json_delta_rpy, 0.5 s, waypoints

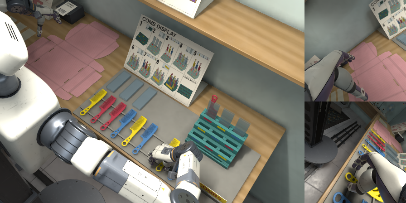R 342 -346 47, -3 1 -100, -11 99 2, 44, tips 15 17 125, 23 76 125, 6 76 125, -10 40 66, -22 39 60. L 468 391 294, 0 0 -100, -100 0 0, 96, tips 15 12 123, 21 -106 124, 4 -106 125, -13 -107 122, -28 -104 102. Camera -146 -618 1272, 48 33 -81, 61 -79 4

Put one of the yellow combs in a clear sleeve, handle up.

{"right": {"position": {"x": -0.4, "y": -0.6, "z": -5.0}, "rotation": {"roll": -0.5, "pitch": -0.1, "yaw": 0.4}, "grip": 0.44, "thumb": {"thumb_x": 0.0, "thumb_y": 3.0, "thumb_z": 0.0}, "index": {"index_x": 0.0, "index_y": -2.5, "index_z": 0.0}, "middle": {"middle_x": 0.0, "middle_y": -2.5, "middle_z": 0.0}, "ring": {"ring_x": -0.1, "ring_y": -0.1, "ring_z": -0.8}, "little": {"little_x": 0.3, "little_y": 0.0, "little_z": 0.1}}, "left": {"position": {"x": 0.5, "y": -0.2, "z": 0.0}}}
